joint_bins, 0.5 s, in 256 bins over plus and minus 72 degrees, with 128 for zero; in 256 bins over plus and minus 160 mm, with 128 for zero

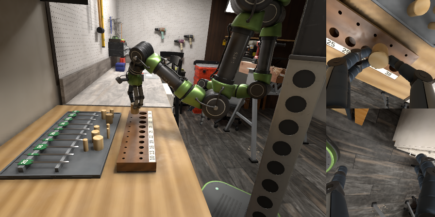R joints 5 -10 101 12 -106 19, 416 -230 691, 37 -5 -93, 84 -41 36, 126, tips 0 -75 146, 12 74 147, -12 74 147. L joints 24 3 122 26 -97 144, 467 344 906, -4 1 -100, 93 -38 -4, 27, tips 0 20 143, 12 -24 146, -12 -24 146. Torso joints 594. Base. Camera -89 927 1177, 53 -78 -34, -81 -58 6

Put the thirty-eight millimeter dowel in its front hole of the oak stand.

128 128 128 128 128 128 255 128 128 128 128 128 128 128 128 128 109 125 124 115 141 143 25 128 129 129 128 129 127 128 128 128 128 128 128 128
